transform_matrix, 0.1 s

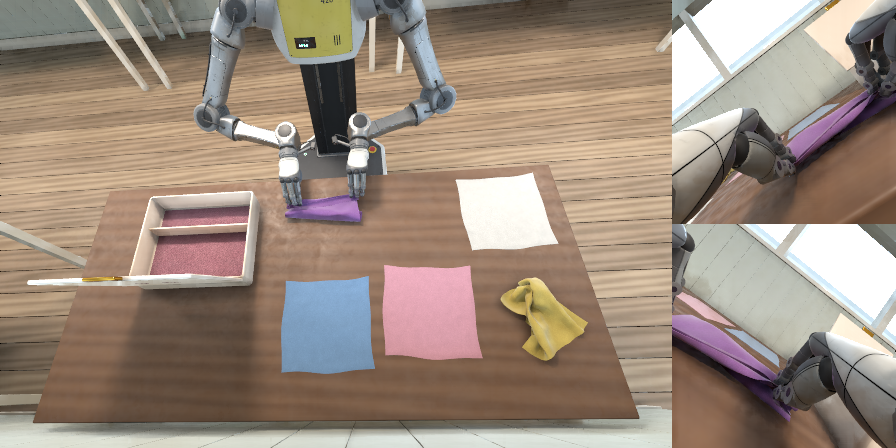R 574 -105 34, 64 3 -76, 76 4 65, 0, tips 17 41 135, 24 55 136, 7 54 135, -11 51 132. L 551 88 28, 64 -4 -77, -77 4 -64, 0, tips 17 -42 135, 25 -54 136, 5 -52 136, -11 -52 132. Base. Camera 1143 103 999, -44 -7 -89, 1 100 -9
right matrix: -0.049 0.763 0.644 0.574 0.999 0.038 0.032 -0.105 0.000 0.645 -0.764 0.034; gripper: 0.000; thumb: 0.017 0.041 0.135; index: 0.024 0.055 0.136; middle: 0.007 0.054 0.135; ring: -0.011 0.051 0.132
left matrix: -0.056 -0.766 0.640 0.551 -0.998 0.041 -0.038 0.088 0.002 -0.641 -0.768 0.028; gripper: 0.000; thumb: 0.017 -0.042 0.135; index: 0.025 -0.054 0.136; middle: 0.005 -0.052 0.136; ring: -0.011 -0.052 0.132
base: 0.000 0.000 0.000

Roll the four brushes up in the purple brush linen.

right matrix: -0.049 0.763 0.645 0.576 0.999 0.038 0.032 -0.105 0.000 0.645 -0.764 0.036; thumb: 0.018 0.053 0.131; index: 0.023 0.050 0.134; middle: 0.006 0.054 0.134; ring: -0.011 0.056 0.132
left matrix: -0.056 -0.766 0.640 0.552 -0.998 0.042 -0.038 0.088 0.002 -0.641 -0.767 0.029; thumb: 0.019 -0.055 0.130; index: 0.024 -0.050 0.134; middle: 0.006 -0.052 0.134; ring: -0.011 -0.055 0.132
